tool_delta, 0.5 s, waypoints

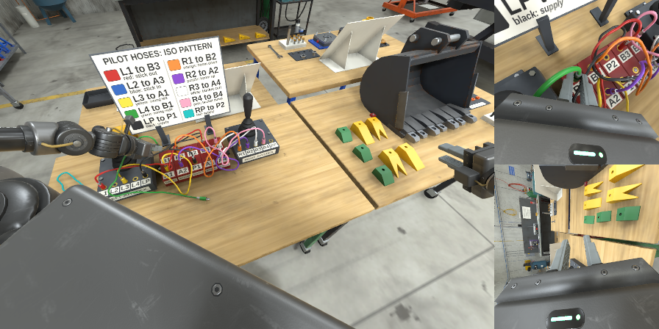R 521 387 327, 4 44 90, 42 81 -41, 27. L -360 574 516, 27 75 60, 91 0 -41, 13. Base. Head 25 53. Camera 693, 0 80 60, 100 0 0

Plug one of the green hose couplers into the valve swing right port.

R500501500 L490502523500500501487 E500500
